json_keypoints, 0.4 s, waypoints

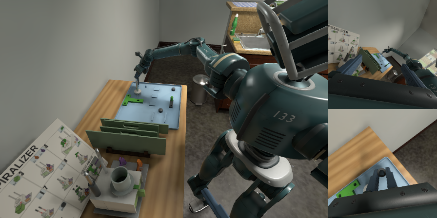R 220 -820 99, 29 -45 -84, -86 -52 -2, 20. L 483 135 423, -7 -99 -10, -91 2 41, 110. Base. Camera 537 190 715, -35 -66 -66, -89 46 1
{"right": {"points": [185.6, -766.0, 200.6, 237.4, -810.0, 99.8, 203.5, -830.4, 99.0]}, "left": {"points": [491.1, 253.6, 434.7, 424.1, 135.7, 449.5, 542.3, 133.3, 395.6]}, "base": [0.0, 0.0, 0.000]}

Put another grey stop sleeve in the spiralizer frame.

{"right": {"points": [193.8, -737.4, 294.8, 238.6, -784.3, 193.3, 221.8, -795.5, 193.1]}, "left": {"points": [491.1, 253.7, 435.0, 424.1, 135.7, 449.9, 542.3, 133.4, 395.9]}, "base": [0.0, 0.1, 0.000]}
